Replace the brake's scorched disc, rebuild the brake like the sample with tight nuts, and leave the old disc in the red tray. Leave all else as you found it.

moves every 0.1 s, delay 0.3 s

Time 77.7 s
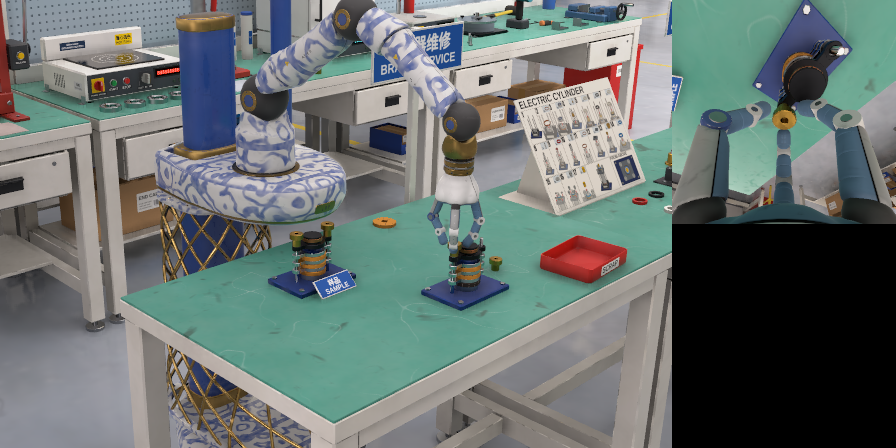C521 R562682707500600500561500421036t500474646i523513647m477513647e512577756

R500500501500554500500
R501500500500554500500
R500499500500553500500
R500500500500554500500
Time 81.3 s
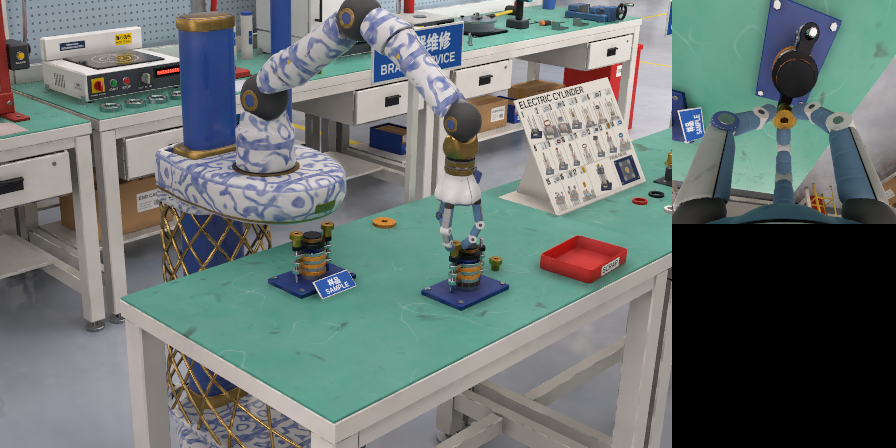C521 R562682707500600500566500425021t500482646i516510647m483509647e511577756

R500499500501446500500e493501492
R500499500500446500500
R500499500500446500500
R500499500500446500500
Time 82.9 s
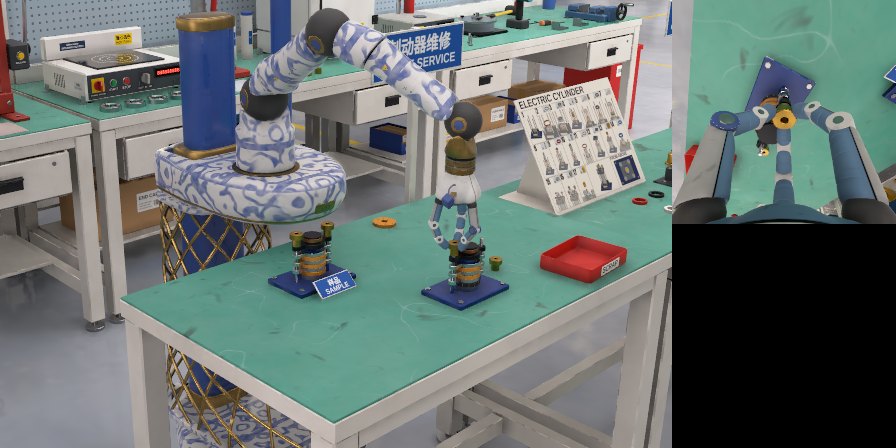C521 R562681707499600500425500566024t500481647i518510648m483509647e496582737

R500500500500555500500t500494500i505503500m495502500
R500499500500554500500i504503499
R499500500500554500500t500497500m497502500
R499500500500554500500i501500500m499501500
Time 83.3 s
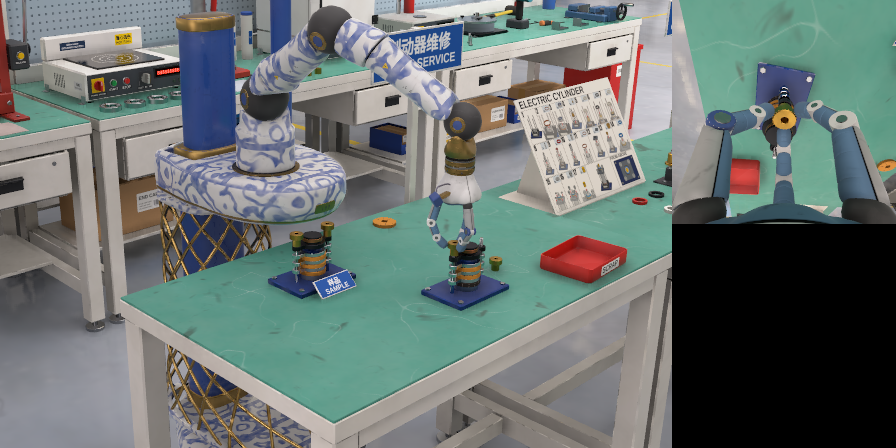C521 R562682707500600500479500598030t500477646i520511647m480511646e498580741

R500499500500554501500
R500499500500554501500
R500500500499554500500i499500500
R499500500499554500500
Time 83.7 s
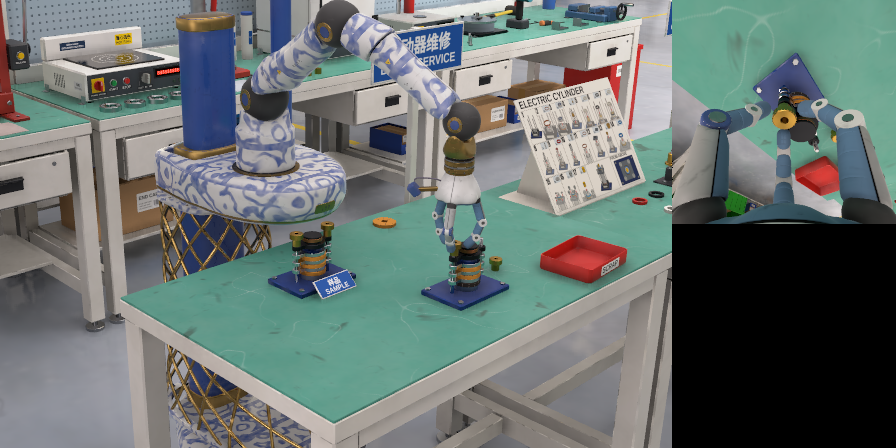C521 R562682707500600500558500581036t500474646i523513647m477513647e502578745

R499500501500553500500
R500500500500553500500
R500500500500554500500
R499499500500554500500
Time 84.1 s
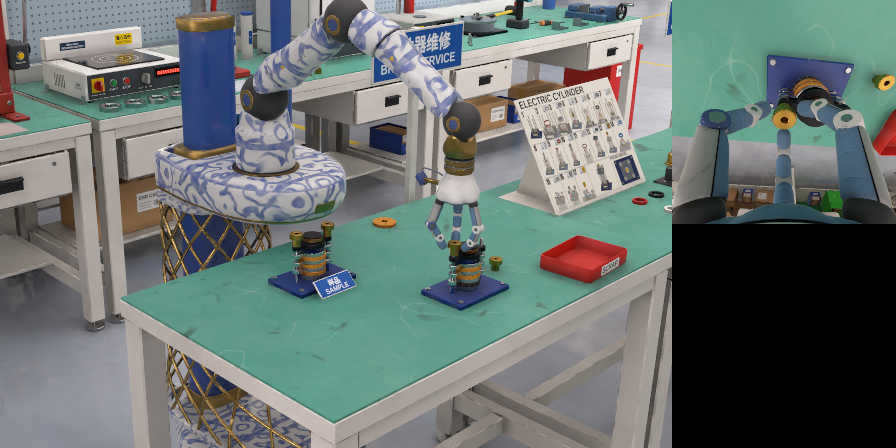C521 R562682707500600500599500512036t500474646i523513647m477513647e506577750

R499499501500554500500
R500500501500554501500
R501500500500554501500
R501500500499553500500
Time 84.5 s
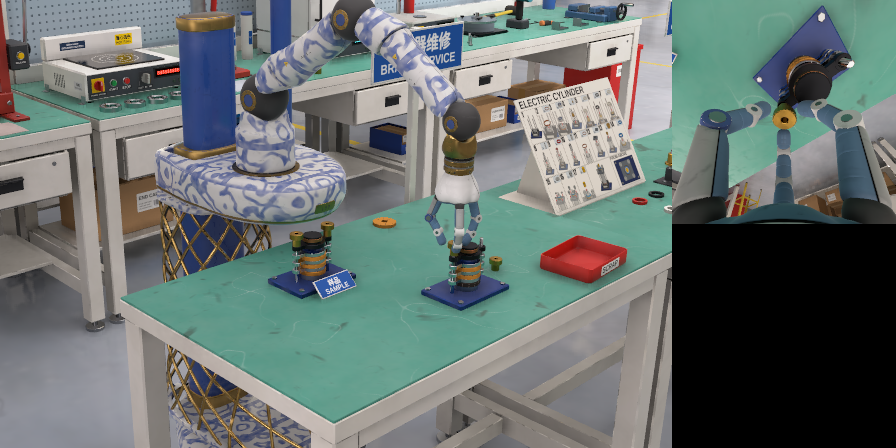C521 R561681707500600500576500435036t500474646i523513647m477513647e510576755

R500500501499554500500
R500500501500554500500
R500500500500554500500
R500500500500554500500
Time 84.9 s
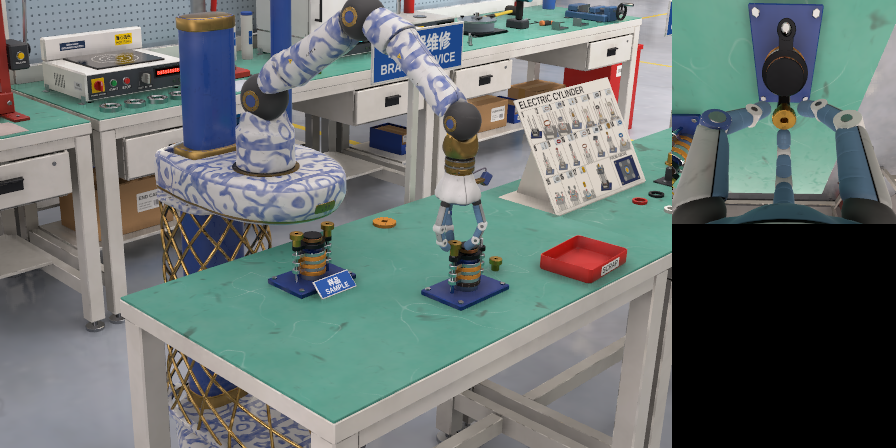C521 R562682707500600500503500400036t500474646i523513647m477513647e515577760

R500500500500554500500
R500500500499554501500
R500499500499554501500
R500500500500553500500
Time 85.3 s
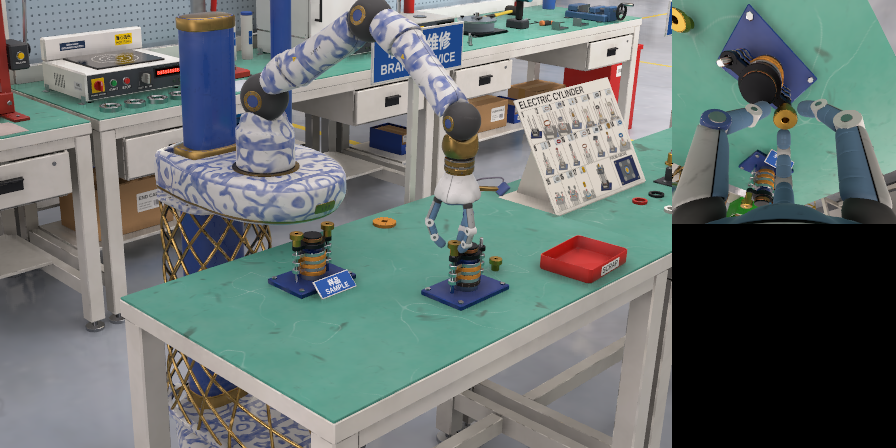C521 R562682707500600500428501430036t500474646i523513647m477513647e519579764

R500500499500554500500t500501501i497498500m502499500
R500500499500554500500t500504501i495497500m504498500
R500500500500554501500m504498500e512511512
R500500500500555501500t500506500i495497500m504498500
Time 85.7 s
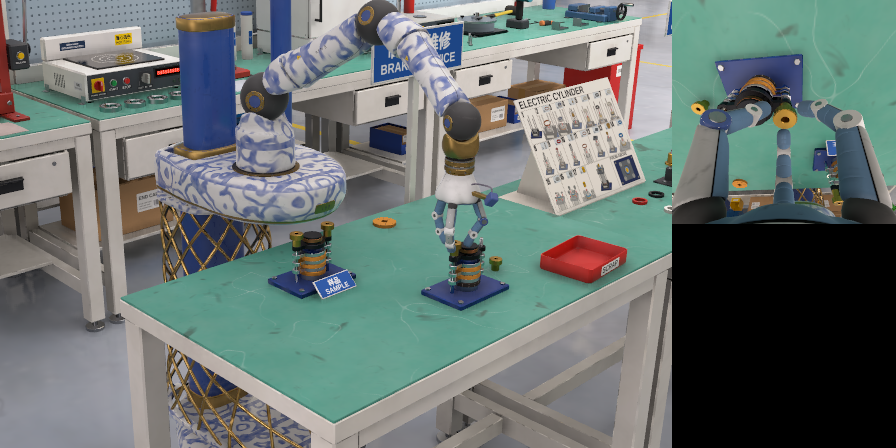C521 R562682707500600500400500505035t500474646i522513647m478513647e523582769

R500500500499551500500t500506500i495497500m504498500
R500499500499531500500t500506499i499500499m504498500
R500500500t500503499i494498498m503498499
Rt500509496i487494494m510494495
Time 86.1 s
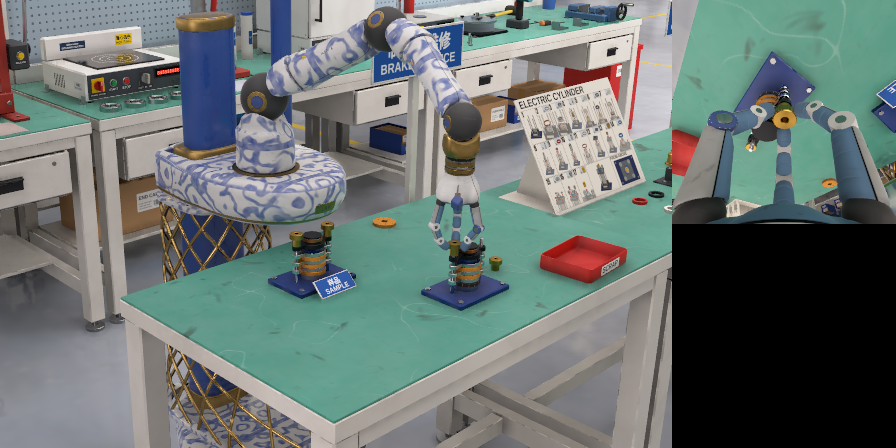C521 R562682707500600500435500576025t500480647i519510648m482511647e528586773

Rt500511494i482491491m513491492
R500500500500496500500i483492492
R500499500500477500500
R500499501501457500500i484492492
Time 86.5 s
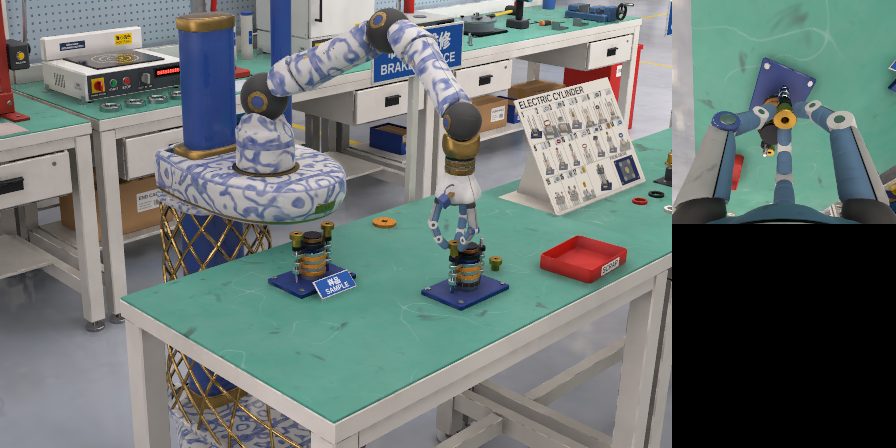C521 R562682707500600500442500582022t500482647i518509647m483510646e528586774

R500499501501447500500t500511495i485491492m514493493
R500499501500446499500t500513494i483489490m517493491
R500499501500445499500t500514493i482488489m519492490
R500499501500446500500t500515493i481488489
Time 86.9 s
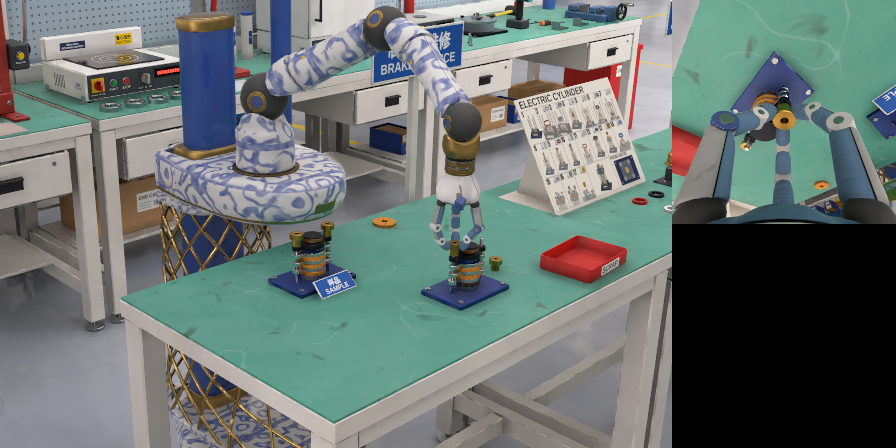C521 R562682707499600500408499540022t500482646i516510647m482508646e526584771

R500499501500447500500
R499499501501447500500
R499499501501445500500
R499499500501445499500
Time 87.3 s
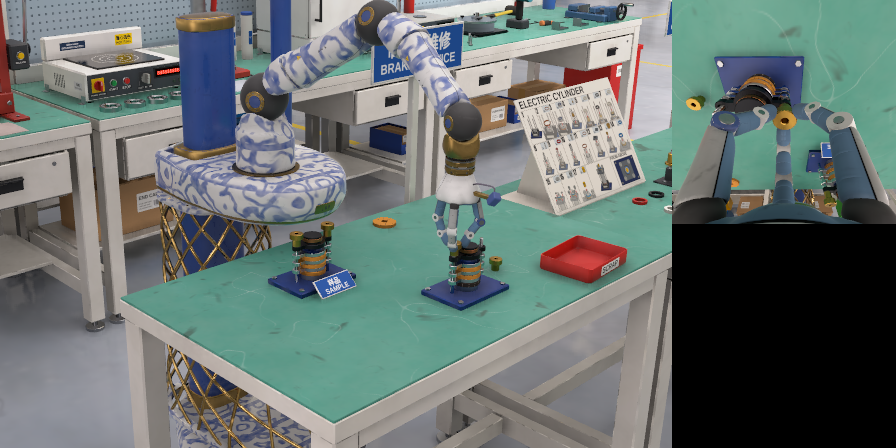C521 R562682707500600499409499459021t500482646i516510647m483509646e521580767

R499499500501446499500
R499499500500446500500
R499499500500446500500t500514493i481487488m519491489
R499499500501446500500
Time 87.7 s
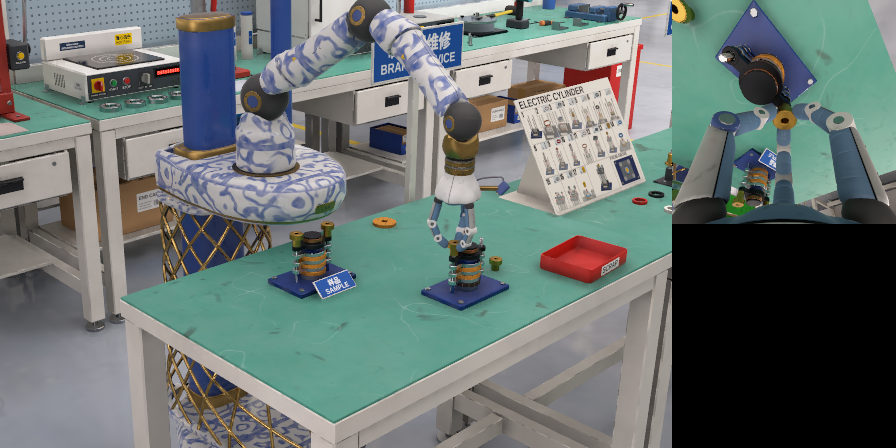C521 R562682707500600500469500405021t500482646i516510647m483509646e517578762

R499499500501446500500
R499499500500446500500
R500499500500447500500
R500499499501446500500
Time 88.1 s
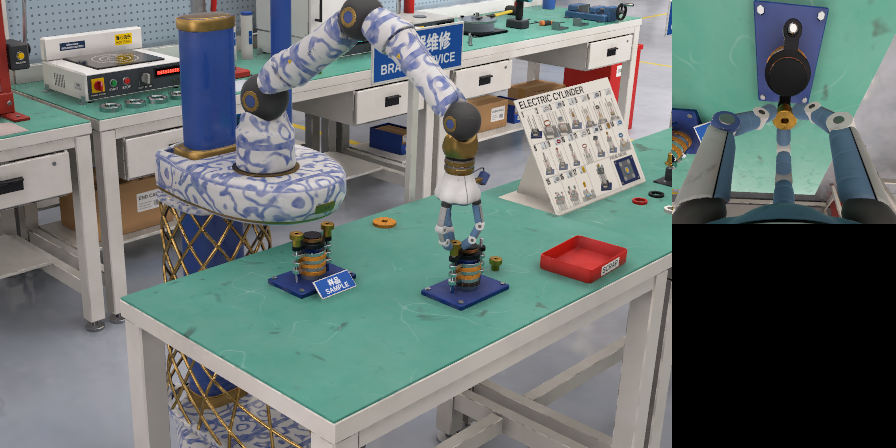C521 R562682707500600500549500413021t500482646i517510647m483509646e512577757

R500499499501446500500
R500499500500446500500
R500499500500446500500m519492490
R500499500501446500500
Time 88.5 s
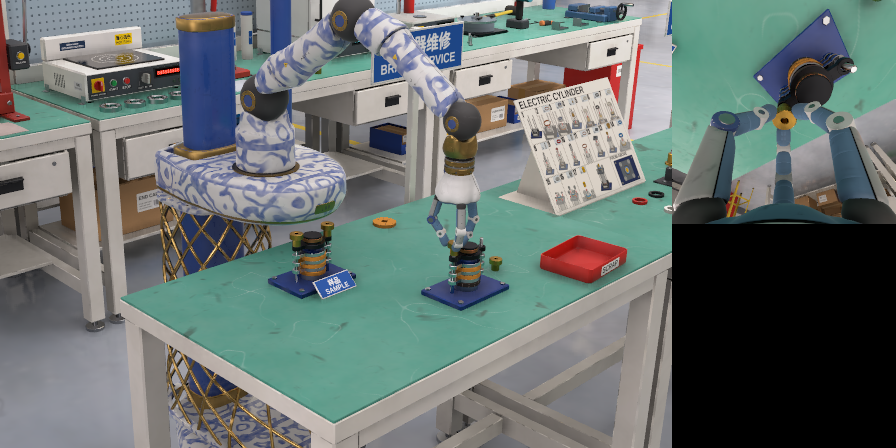C521 R562682707500600500597500477021t500482646i517509647m483509646e508577752

R500499500501447500500
R500499500500446500500
R500499500500446500500e493502492
R500499500501446500500
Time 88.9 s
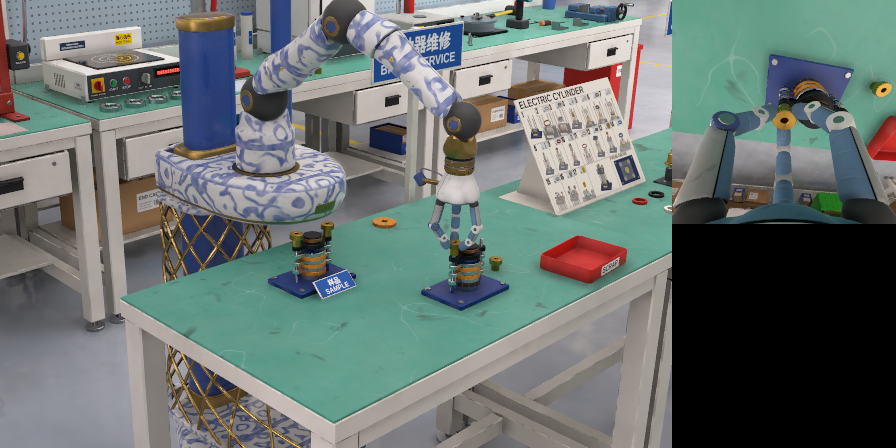C521 R562682707500600500583500556021t500482646i517509647m483509646e504577747

R501499500501446500500
R501499500500445500500
R500499501500446499500
R500499501501446499500t500511495i486490492m515494493
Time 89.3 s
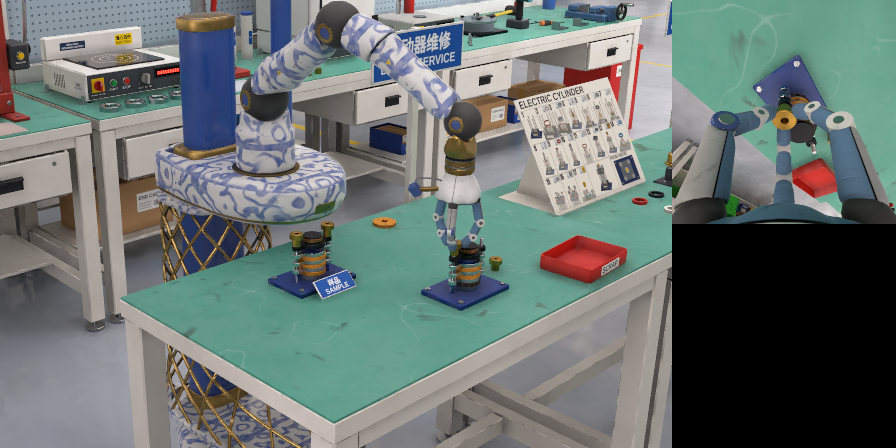C521 R562682707500600500514500599021t500482646i517509647m483509646e500579743

R500499500501446500500t500504499i495497498m505498498
R500499501500454500500t500499500i500501500m499500500
R500499501500490500500t500499500i501501500m499500500
R500499500500530500500t500498500i501500500m499501500
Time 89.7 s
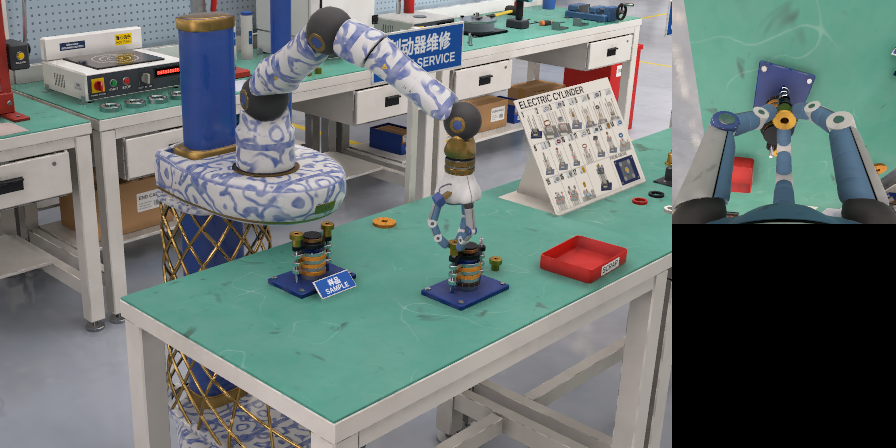C521 R562681707500600500437500577022t500482646i517509647m483510646e496582738

R500500500499547500500t500498499i502501499m499501499
R499500500499550500500t500495499i504503499m496503499
R499499500500550500500m496502500
R500500500500551500500t500503501i497499500m501499501
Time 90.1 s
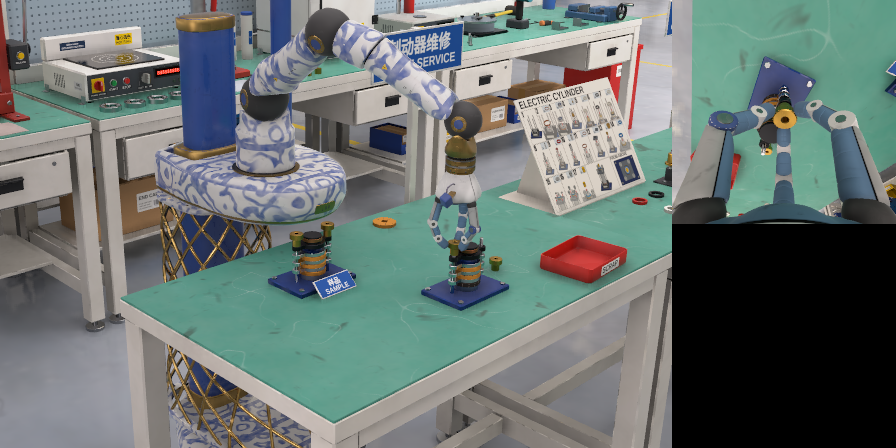C521 R562681707500600500456500590027t500479647i520510647m481510646e497581739

R500500500500550500500t500503501i496498500m502499501
R499499500500550500500t500504500m503498500
R499499500500550500500t500506500i496498500m504498500
R500500500499547500500t500501500i496498500m504498500
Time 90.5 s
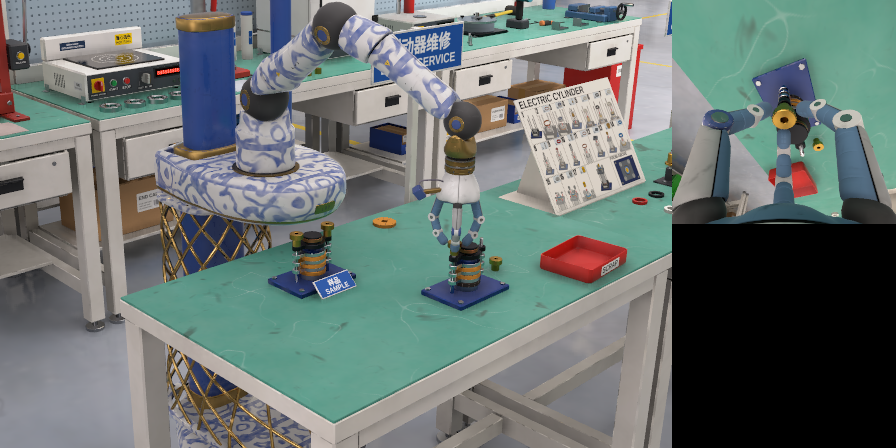C521 R562681707500600500532500595029t500478647i520511647m480511647e501578744

R500500500500528500500i498499500m500501500
R500500500500509500500t500506497i492496496m506496497
Rt500513494i486493492m513492492
Rm513491493
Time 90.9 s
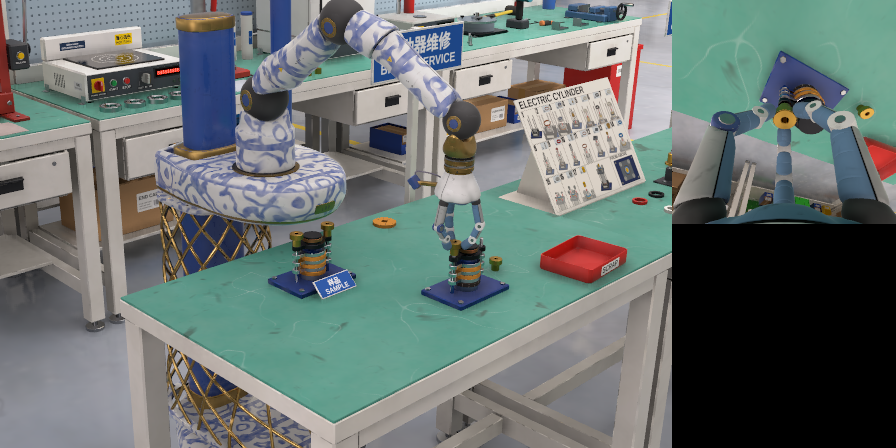C521 R562681707500600500581500558025t500479647i518509647m482511647e504577747

R500499500500496500500
R500499500500476500500
R501499500500454500500i486493493
R501499500500444500500t500512495i486492493m514492493
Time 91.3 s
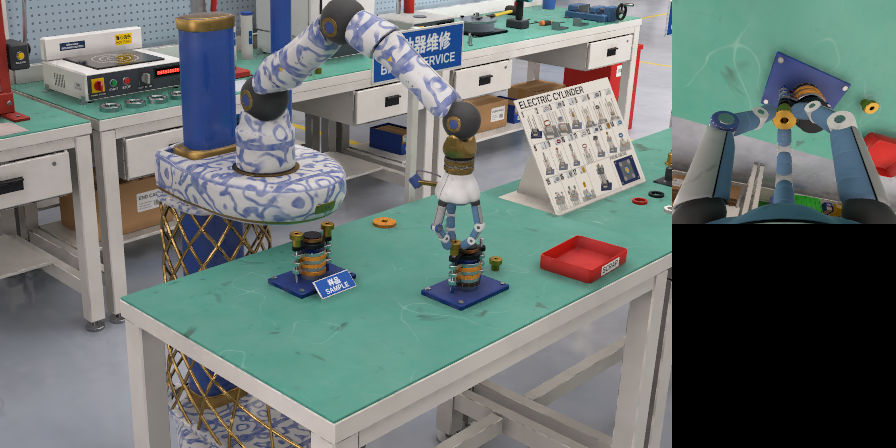C521 R562681707500600500581500559022t500482646i517509646m483510646e504577747

R501498500501443500500t500513494i485491492m516492492
R501498500501443500500t500514493i483489490m518491490
R501498500500443500500t500515493
R501497501500443500500
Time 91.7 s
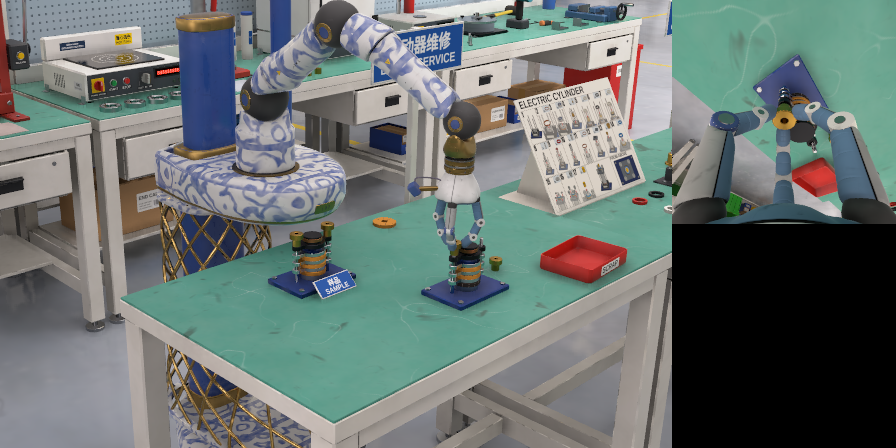C521 R562681707500600500516500599022t500482646i516510646m483509646e500579743

R501497501500448500500t500514493m518490490
R500498501500468500500
R500500500501489500500
R500500500
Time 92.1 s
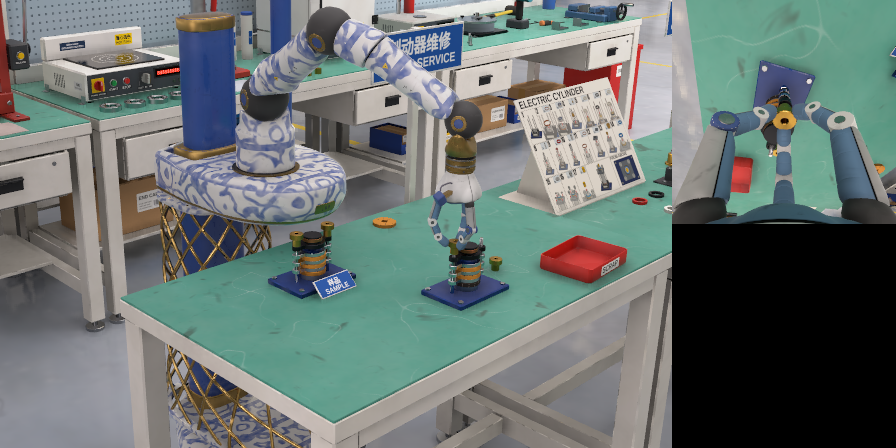C521 R562681707500600500436500577022t500482646i516510646m483510646e496581738

hold
R500498501
R500493501
R500487502
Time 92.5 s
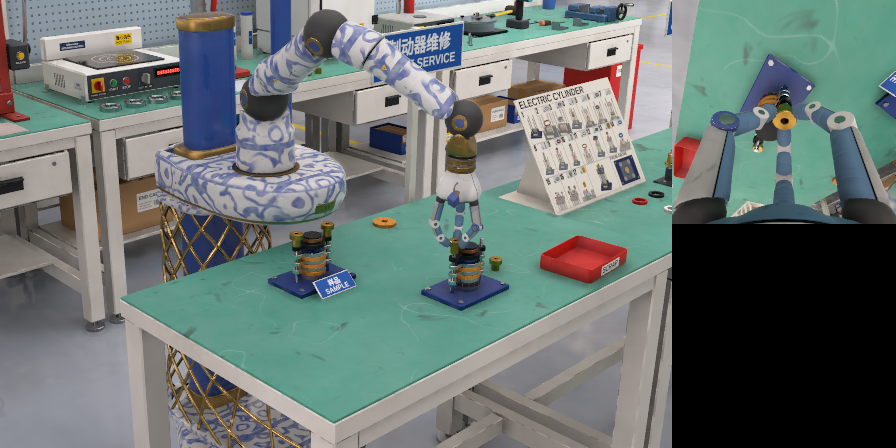C521 R562681707500600500429499570022t500482646i516509646m483510646e495582737

R501483507500502499500
R504483515500503500500
R508490530500506500500
R511498543500509500500
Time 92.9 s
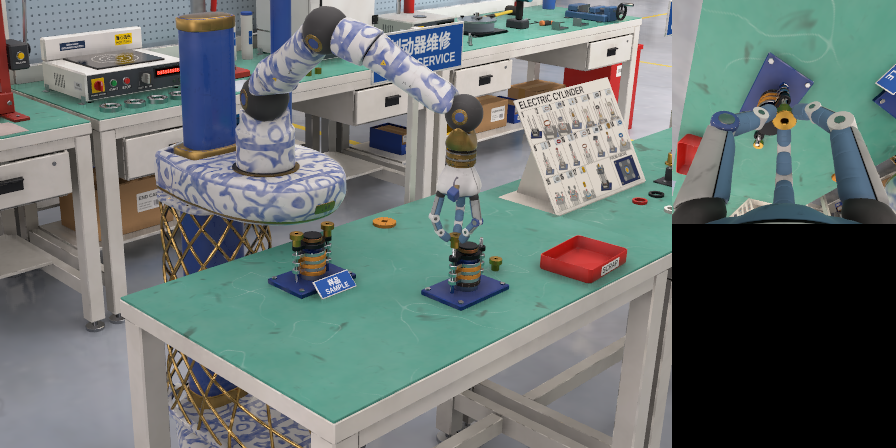C521 R562676709500600500430500571022t500482646i516509646m483510646e494579739

R513502551500512500500
R514504553500515500500
R513511553500517500500
R513520550500518500500
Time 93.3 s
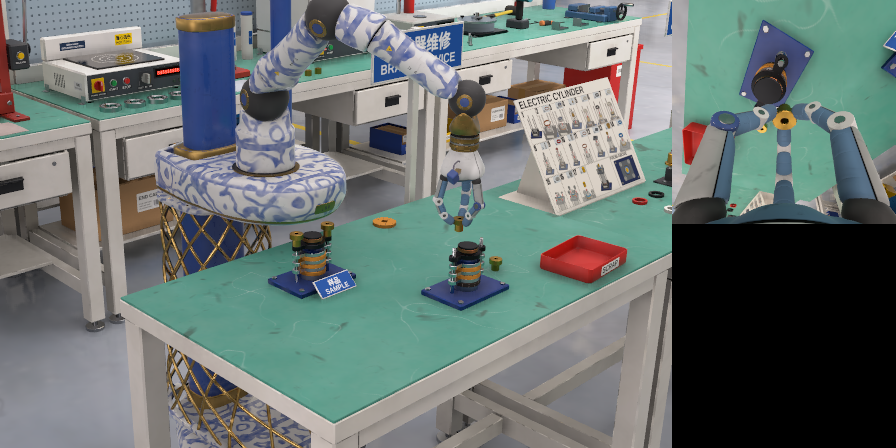C521 R567674726500600500440500580022t500482646i516509646m483510646e497573747

R512531544500517500500
R509539537501515500500
R508542532501511500500
R507540527500508500500
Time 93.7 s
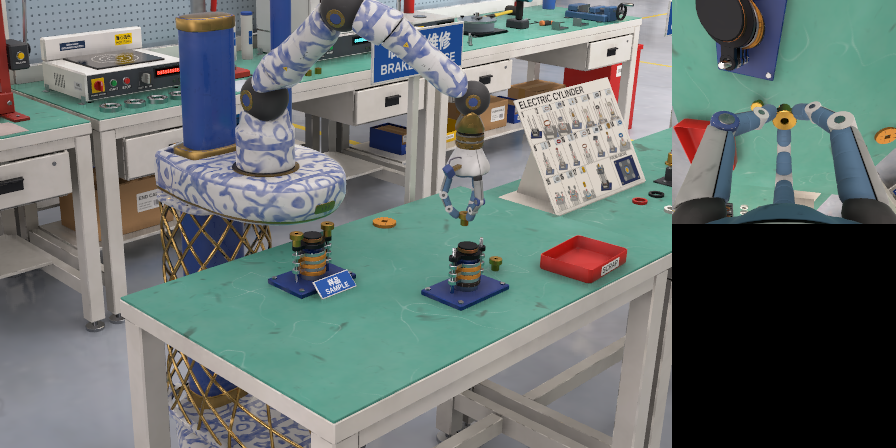C521 R573683748500600500463500593022t500482646i516509646m483510646e507573756

R504535517
R501527506500502499500
R499517500
R499509500500500500500
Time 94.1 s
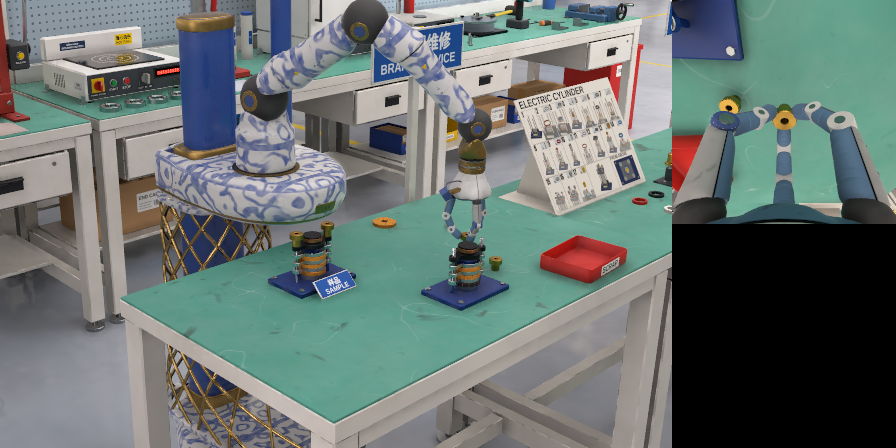C521 R576701760499600500475500597022t500482646i516509646m483510646e517581759

R500504500
hold
hold
hold
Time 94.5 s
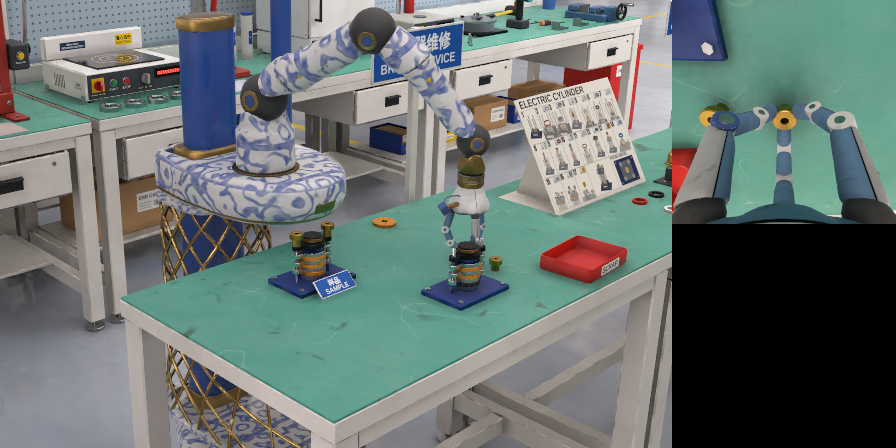C521 R575706760500600500476500597022t500482646i516510646m483510646e520584759

Rt500510495i486492492m513492493
Rt500504499i495497498m505497498
Rt500499500i501500500m499500500
Rt500499500i501501500m499501500
Rt500498500i502501500m499501500
Rt500498500i502501500m499501500
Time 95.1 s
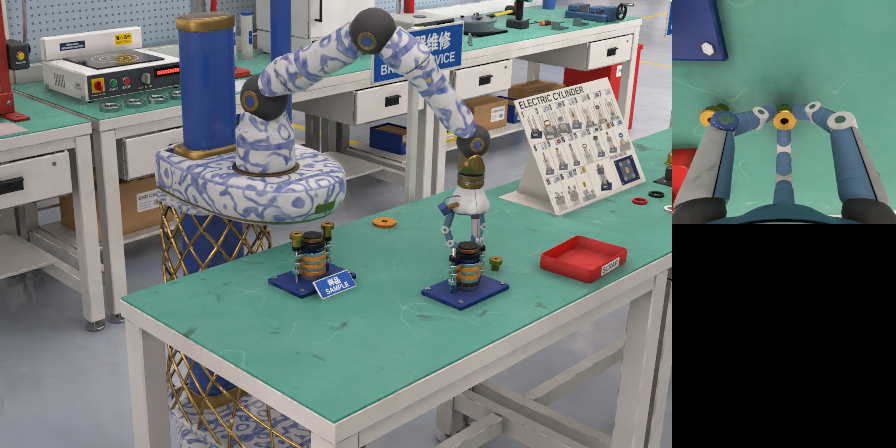C521 R576706760500600500476500597024t500481646i517510646m482510646e519584759

Rt500494500i505503500m495503500
Rt500493500m495503500
Ri504502500
hold
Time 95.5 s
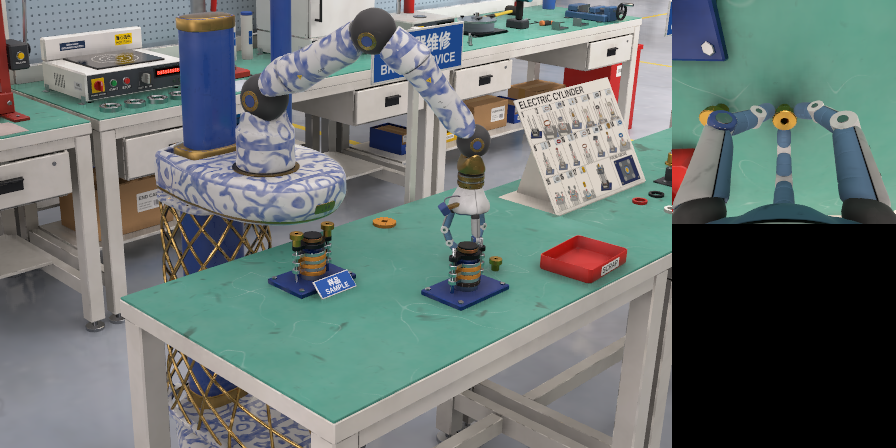C521 R576706760500600500476500597030t500478646i520512646m480512646e519584759

R500499500
R500493500
R500486500t500497500i503502500m497502500
R499478498500501500500t500492500i507504500m493504500
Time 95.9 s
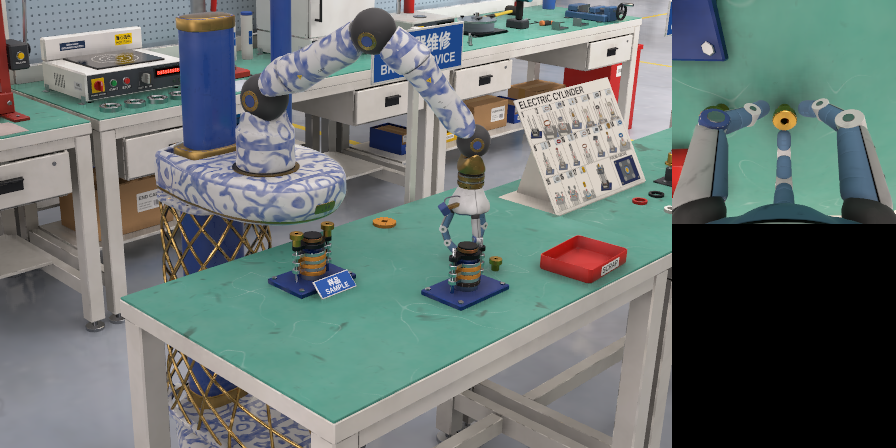C521 R576706760500600500476500597039t500472646i524514646m476514646e519584759

R498471493500503500500
R498463482500506500500t500495500
R496459471500510500500
R494462461500514500500
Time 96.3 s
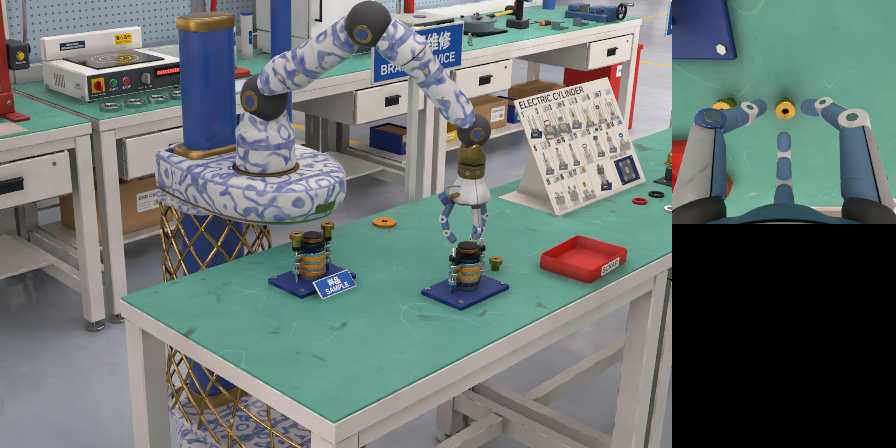C521 R575697758500600500478500598051t500466646i529517646m471517646e515578759

R494468455500517500500
R494480449500520500500
R493493446500520500500
R493499448500517500500
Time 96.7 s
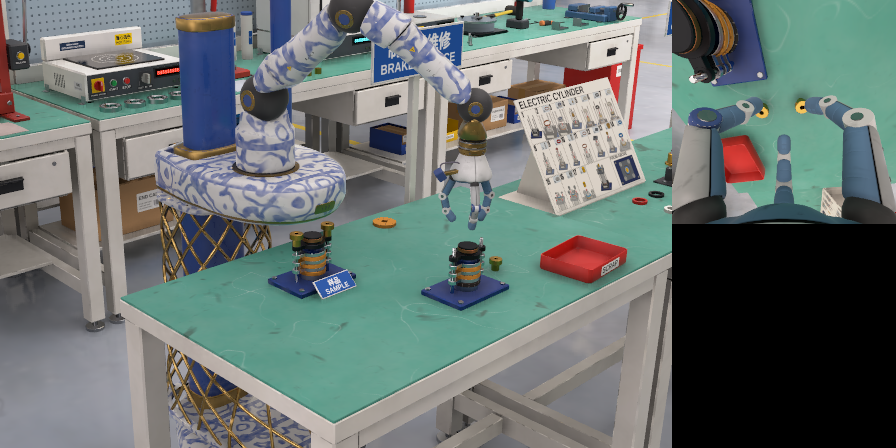C521 R573680742501600500498500600055t500464646i531518646m469518646e506572756

R494500455500514500500
R496501468500510500500
R497501481499505500500
R499500491499502500500
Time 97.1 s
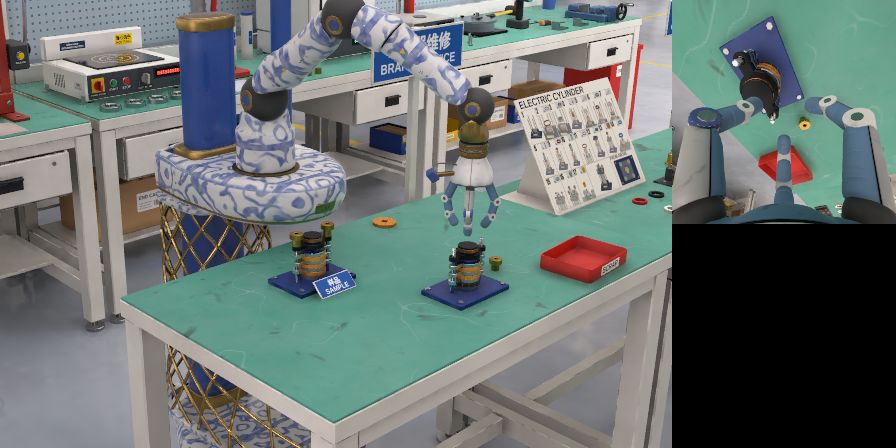C521 R570678720501600501525499597055t500464646i531518646m469518646e504576749

hold
hold
hold
R499503500
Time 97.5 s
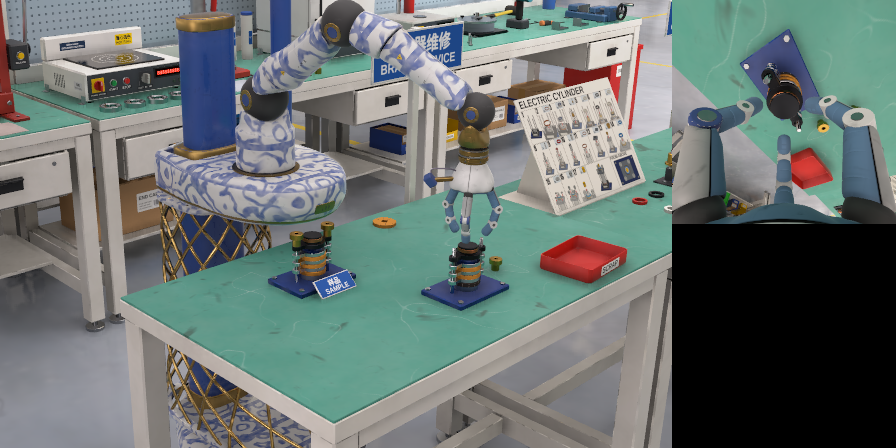C521 R570678714501600500530500595055t500464646i531518646m469518646e504578747

R499508500
R500512500
R500514500t500502500i498499500m502499500
R500512500t500505500i496498500m504498500
R500508501
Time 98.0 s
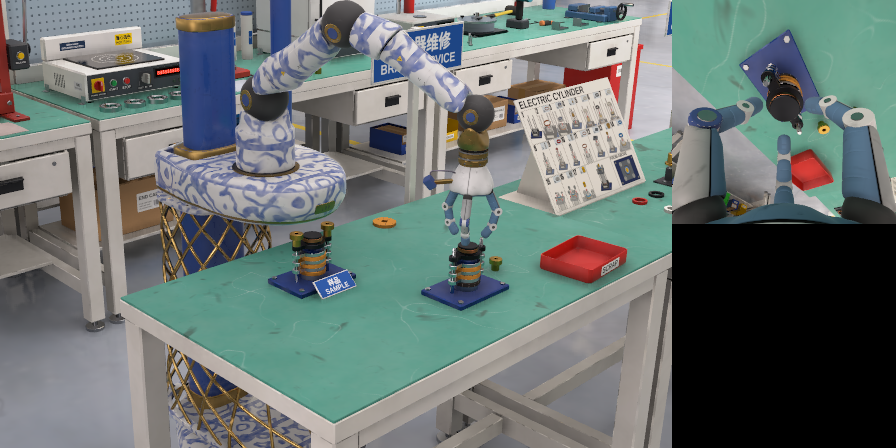C521 R569681714501600500530500596055t500464646i531518646m469518646e505580746

R500503501t500505500i496498500m503498500
Rt500505500i496498500m503498500
Rt500505500i496498500m503498500
Rt500505500i496498500m503498500
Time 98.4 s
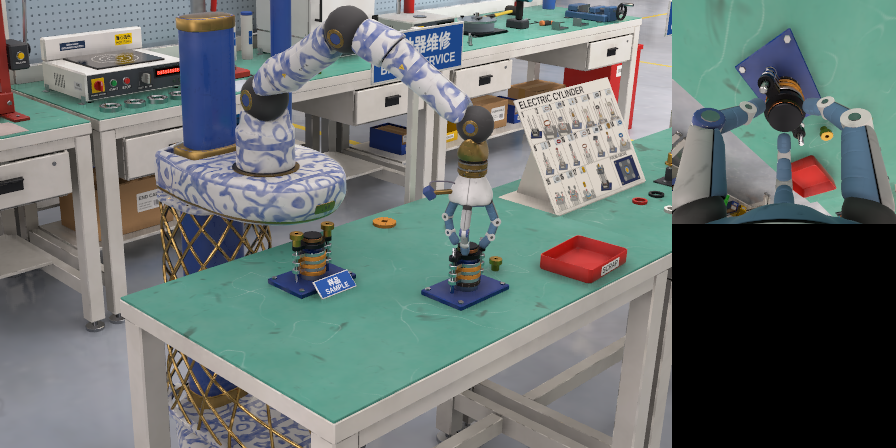C521 R569686715500600500530500596047t500469646i527516646m472516646e506581745

R500500500t500505500i496497500m503498500
Rt500504499i496497499m504497499
Rt500511495i486491493m514492494
Rt500518491i477486487m523487488
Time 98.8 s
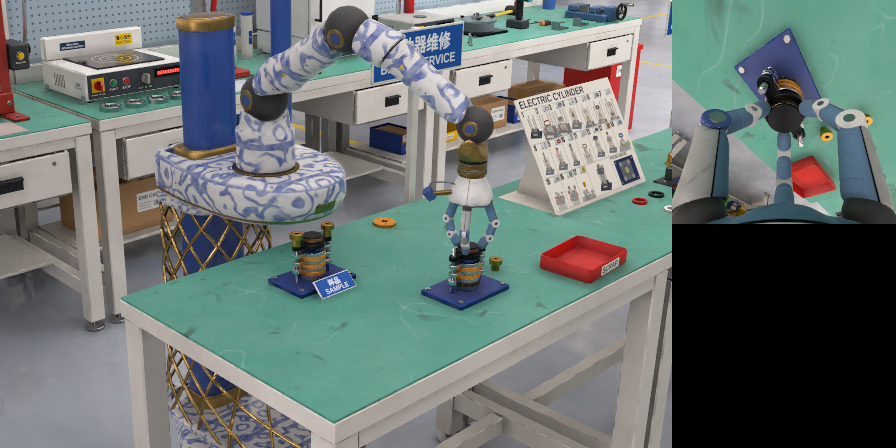C521 R569686715501600500530500596039t500474647i524514647m475514647e506581745

R500499500t500520490i475486485m525486486
R500492500t500519491i476486486
R500485500m524486487
R499478500
R498474499i476487487
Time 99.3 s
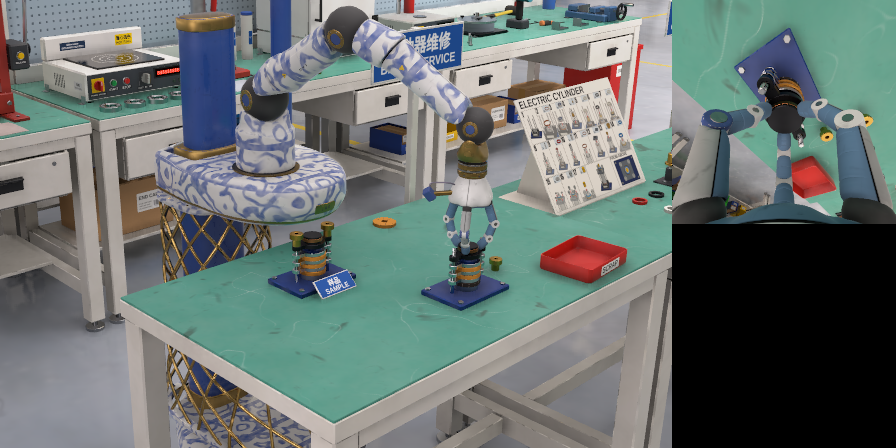C521 R570685715501600500530500596036t500476646i522513646m476514646e506581746

R489477494
R478486488
R465495482
R455501477
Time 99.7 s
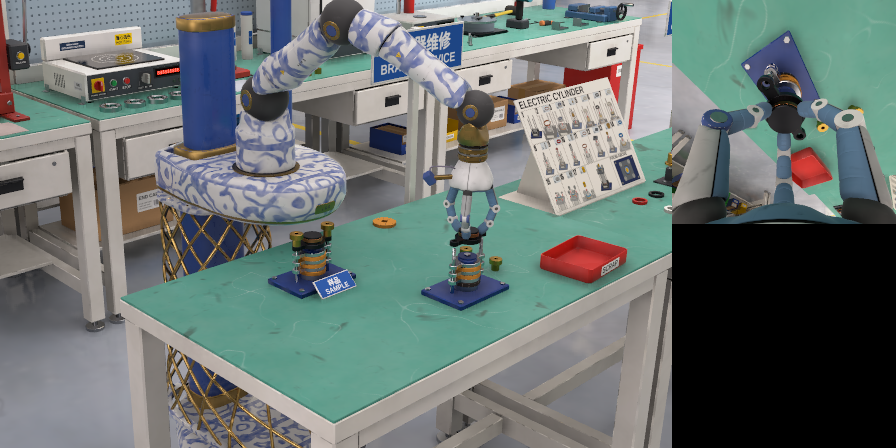C521 R568675714501600500529500596036t500476646i522513646m476514646e502576747

R451506474
R453511474
R459525478
R467539483
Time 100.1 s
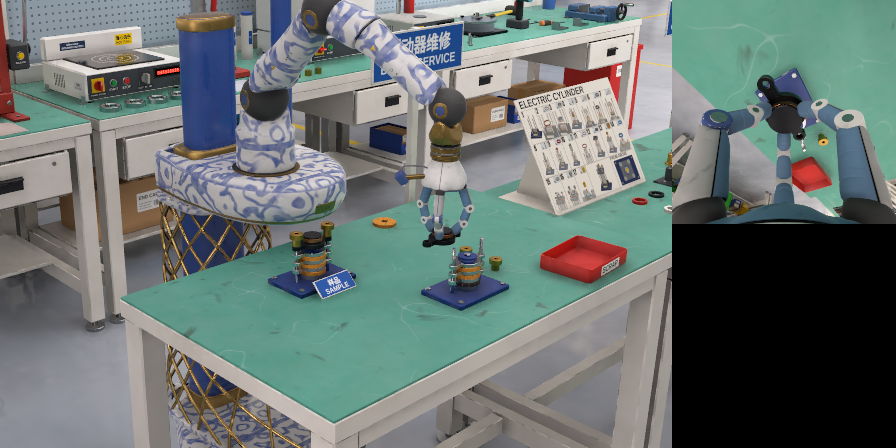C521 R549676704501600500530500596036t500476646i522513646m476514646e491571744

R476547488e501519483
R483546491
R490538496
R496528499
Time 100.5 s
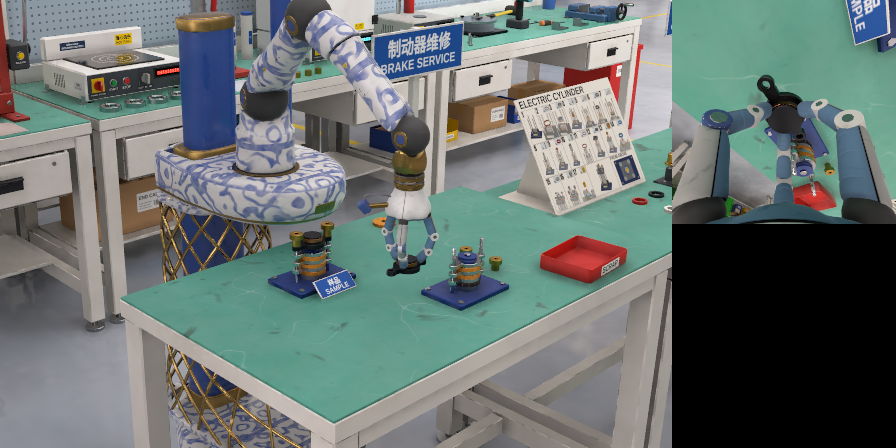C521 R534692696501600500530500596036t500476646i522513646m476513646e487577737

R500518500
R501510500
R500503500
Ri475487487m525487487
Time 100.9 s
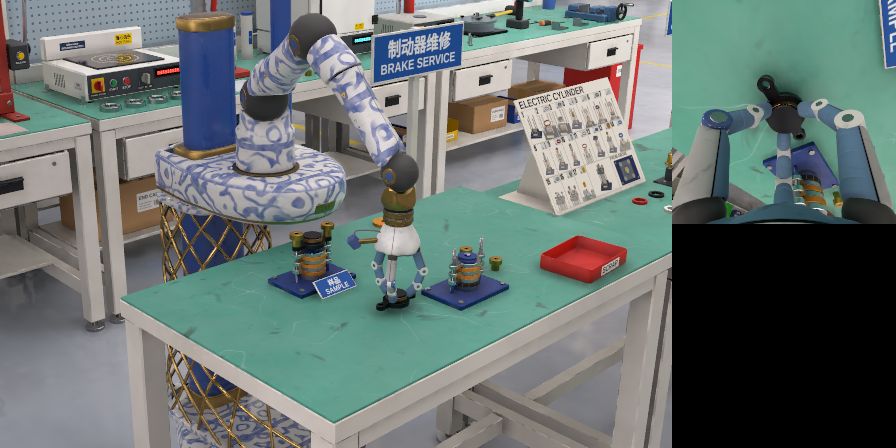C521 R532706694500600500530500596036t500476646i522513646m476513646e489584732

hold
R500499500
R500500500t500514494i481490491m519490491
Rt500505499i493497498m507496498
Rt500499500i501500500m499500500
Rt500499500i501500500
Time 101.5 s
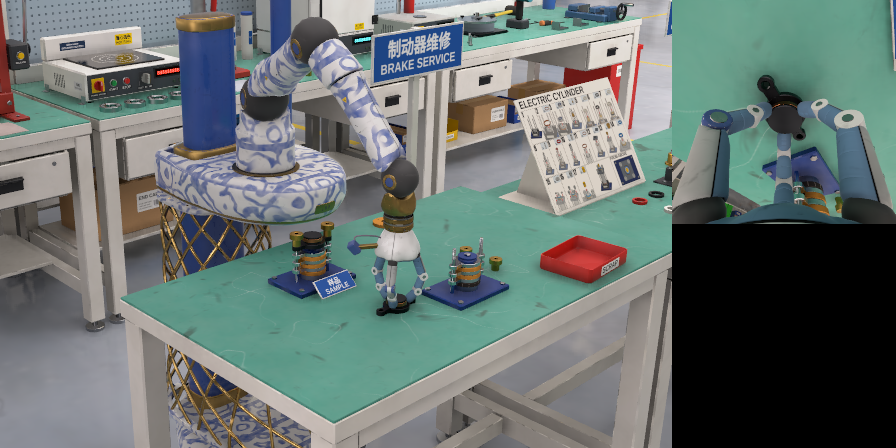C521 R532707694501600500530500596037t500475646i523514646m476514646e489585732

Rt500498500i501501500m499501500
Rt500498500i501501500m499501500
Rt500493500i505503500m495503500
Rt500492500i507504500m493504500
Rt500493500i505503500m495503500
Rm498501500
R500498500i501500500
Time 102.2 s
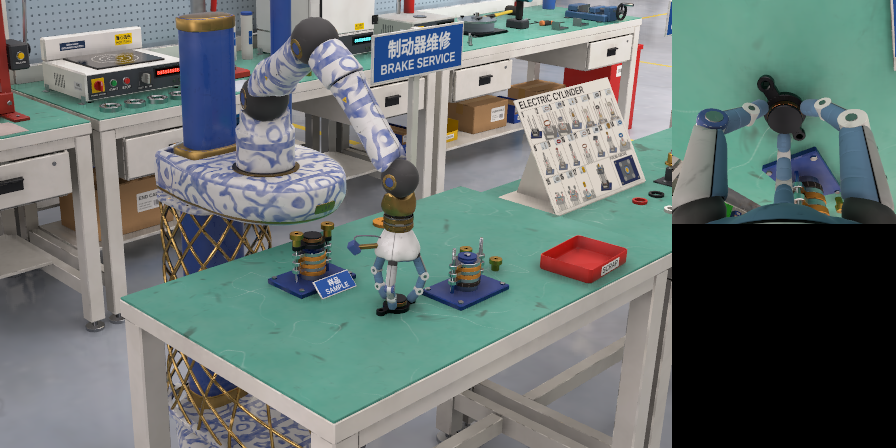C521 R532707694501600500530500596050t500468646i528517646m470517646e489585732

R500493500i501500500
R500486501t500497500i503502500m498501500
R502476501t500492500i507504500m494504500
R504466502
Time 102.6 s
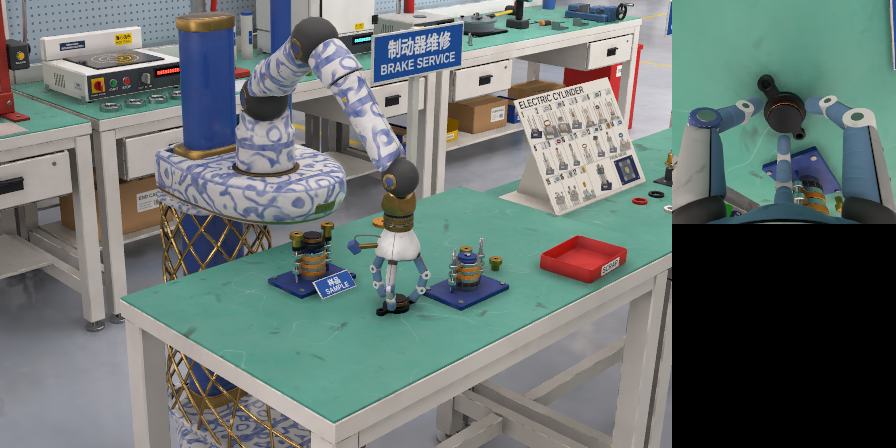C521 R532706694501600500530500596056t500464646i531518646m468518646e489584732

R511457506
R520453511
R532459517
R542470522
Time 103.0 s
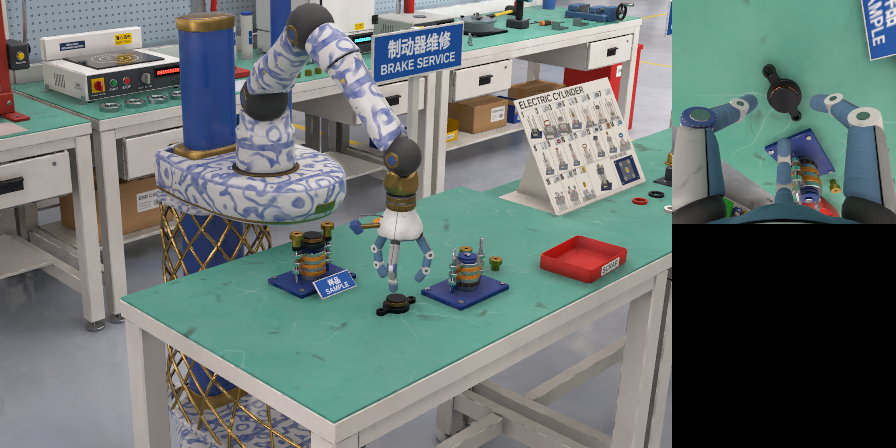C521 R534691696501600499530500596070t500457646i537521646m463522646e487576737

R548482525
R551491527
R546496525
R539499521
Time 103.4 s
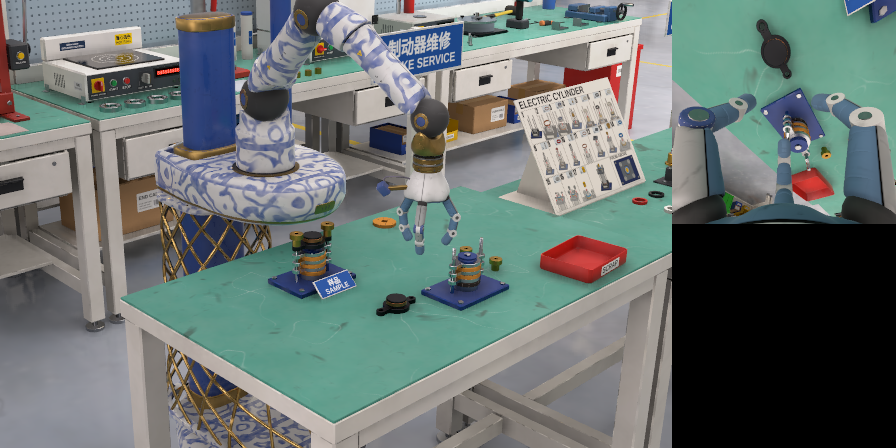C521 R551677705501600500530500596071t500456646i537522646m463522646e493572744

R526509514
R514518507
R505522502
R500524501
